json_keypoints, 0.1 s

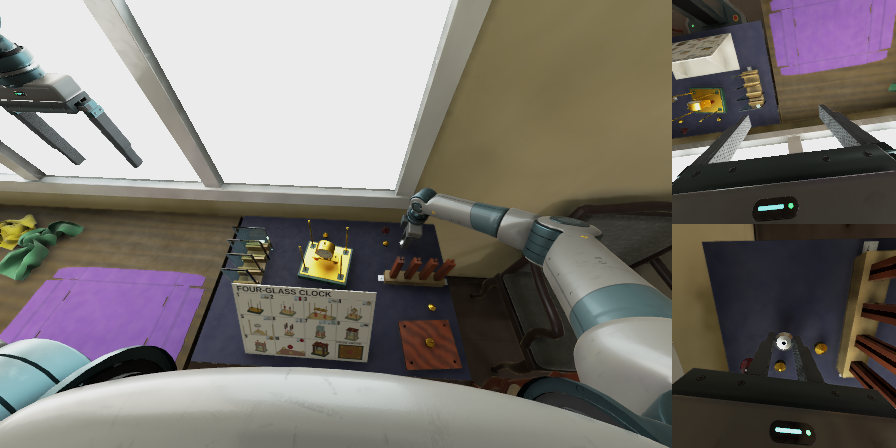R 634 -249 826, 0 0 -100, -99 15 0, 34. L 510 553 1307, 0 0 -100, 0 100 0, 128. Base. Camera 129 6 1636, 58 4 -81, 7 -100 0
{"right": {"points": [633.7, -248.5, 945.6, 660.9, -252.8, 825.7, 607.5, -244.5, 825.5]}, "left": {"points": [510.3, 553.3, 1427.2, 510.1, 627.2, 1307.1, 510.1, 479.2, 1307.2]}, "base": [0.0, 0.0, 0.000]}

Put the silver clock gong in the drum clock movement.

{"right": {"points": [620.8, -207.6, 987.4, 642.5, -210.8, 867.4, 598.9, -204.1, 867.5]}, "left": {"points": [510.1, 553.8, 1426.9, 510.0, 627.8, 1306.9, 510.0, 479.8, 1306.9]}, "base": [0.1, 0.1, 0.000]}
